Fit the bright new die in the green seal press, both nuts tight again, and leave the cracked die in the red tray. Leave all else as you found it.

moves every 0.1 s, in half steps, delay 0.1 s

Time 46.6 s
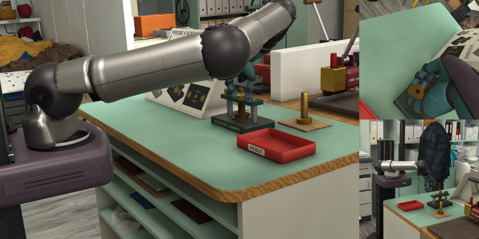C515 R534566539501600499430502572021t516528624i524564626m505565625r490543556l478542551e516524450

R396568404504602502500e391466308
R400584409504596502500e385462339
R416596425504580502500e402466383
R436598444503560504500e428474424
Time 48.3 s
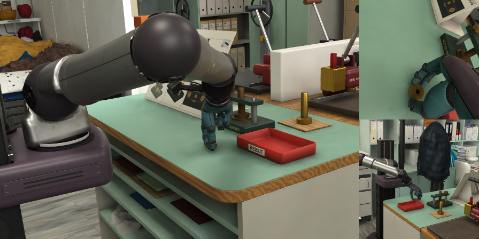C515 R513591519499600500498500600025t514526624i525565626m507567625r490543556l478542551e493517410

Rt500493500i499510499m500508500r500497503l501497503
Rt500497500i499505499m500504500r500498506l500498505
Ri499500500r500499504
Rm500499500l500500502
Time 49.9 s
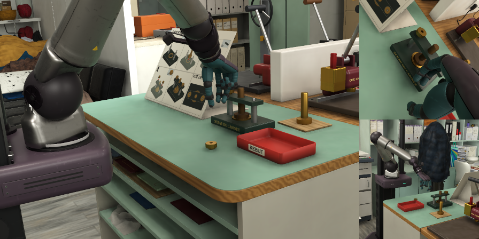C515 R520566540497600498561503579038t514520624i524573625m507574625r490540566l479539559e481475440

R536456609503606495500e480466668
R538462608503608495500e512500657
R538472608503608495500e538528654
R537484607502606496500
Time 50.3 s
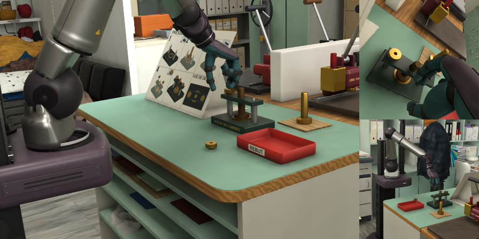C515 R525560556498600500594502535038t514520624i524573625m507574625r490540566l479539559e475465467

R534496604499604497500
R528510592498594499500
R518524571496574498500
R510530547496552498500
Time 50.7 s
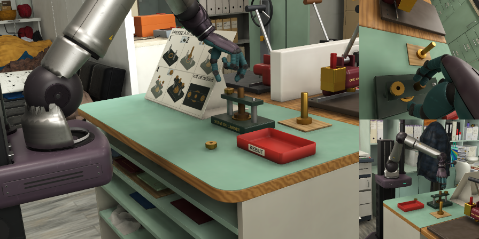C515 R531559572499600502599501483038t514520624i524573625m507574625r490540566l479539559e483473490

hold
R503512508
hold
hold
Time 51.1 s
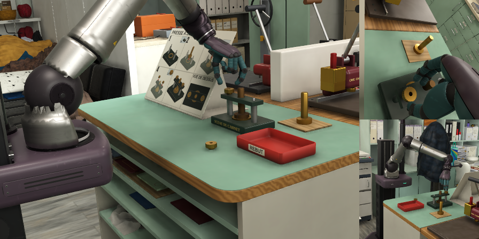C515 R532562577500600500594500467038t514520624i524573625m507574625r490540566l479539559e485480502

hold
hold
R498514499
R496528498e513514506
R496536498
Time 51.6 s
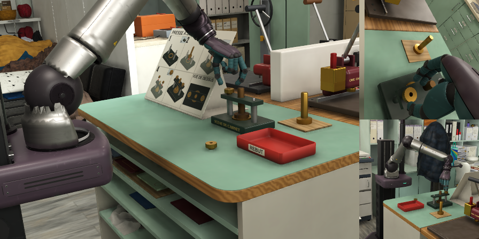C515 R532563577500600500594500466038t514520624i524573625m507574625r490540566l479539559e485481502

R496534498
R499522497
hold
hold
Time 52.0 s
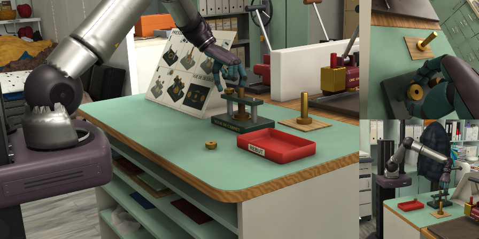C515 R532568577500600500594500466038t514520624i524573625m507574625r490540566l479539559e487483503

hold
hold
Rt501505500i500495500m500496500
hold
R499498497500498500500i500495500m500495500
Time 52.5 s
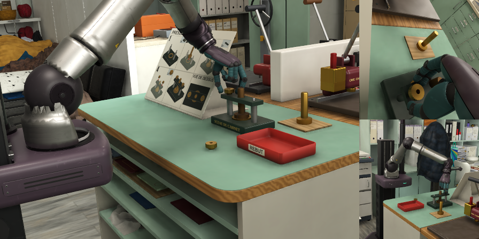C515 R532569577500600500594500466034t515523624i524571625m507572625r490540566l479539559e487483504

R499498497500496500500t500504500i500495500m500495500
R499498497500494500500t500504500i500495500
R499498497500490500500i500495500m500495500
R499498497500480500500t499500500i500499500m499500500
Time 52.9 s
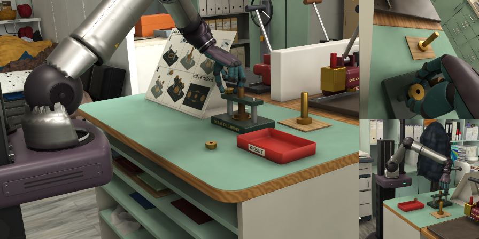C515 R532569577500600500595500468025t515526625i524565626m507567625r490540566l479539559e487483503

R499498497500470500500t500510497i499495498m500496498r500500499l500500499
R497498496500458500500t502521494i498491497m499492497r500500497l501500497
R497498496502446501500t502528490i498487496m500488495
R499498497502430501500t502526491r500500497l501501497e510482438
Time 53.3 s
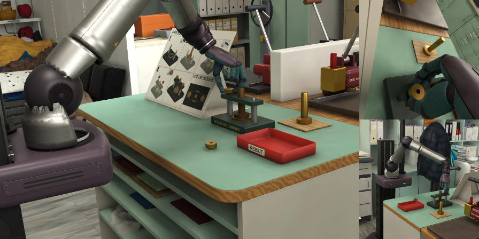C515 R532569577500600500599500484022t516528624i524564625m506565625r490540564l479539558e487481500

R499498497502414501500i498486496m500488496r500500497l501500498
R499498497500392500500l500500498
R499498497500372500500t501526491i498487496r500500497l500500498e546512389
R499500497502366501500e572542377
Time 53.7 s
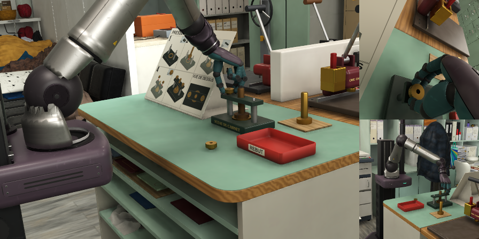C515 R532569577499600499596501529021t516528624i524563625m506564625r490540561l479539555e489478490

R499498497503370499500r500501497l500501498e591578378
R499498497504376500500
R499498497504380500500
R501498498504380500500m500488495r499501498l500501498e599662426
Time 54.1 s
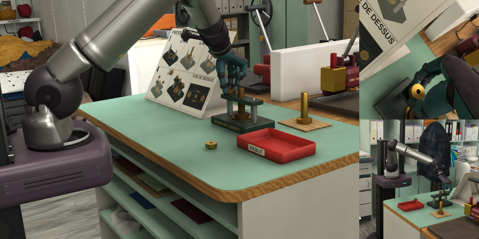C515 R532569577500600498555502583021t515528624i524563625m506565625r490541558l479540553e500486473

R501498498504376502500
R501498498504372502500
R501498498501364503500m499489495r500502499e554656544
R501498498501356503500
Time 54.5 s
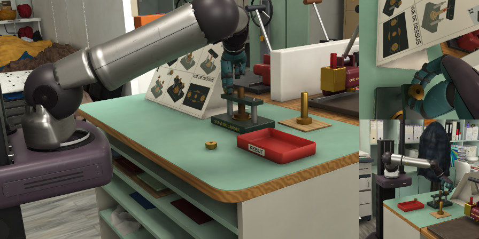C515 R532569577501600499494502600021t516528624i524563625m507564625r490542556l478541551e513510464

R501498498501350503500
R499498497503346504500e495566660
R498498499502368505500
R496498498502410505500
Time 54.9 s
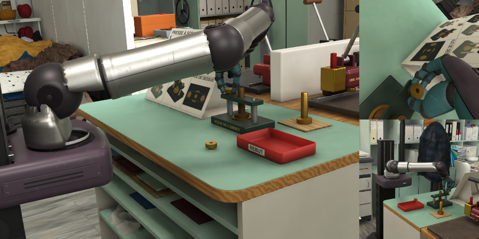C515 R532569577502600499426502568021t517529624i525565626m506564625r490543556l478541551e518526479

hold
hold
hold
hold
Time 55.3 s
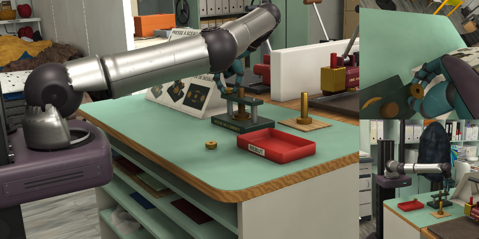C515 R532569577500600500410500544021t517529624i525564626m506564625r490543556l478541551e515529492

Rt498525491i497485495m500489496
R498496499498504499500t499513496i498493498m500494498
R498494499500512500500t501500500i501500500m500499500
R498492499500538500500t501498500i500502500m500502500
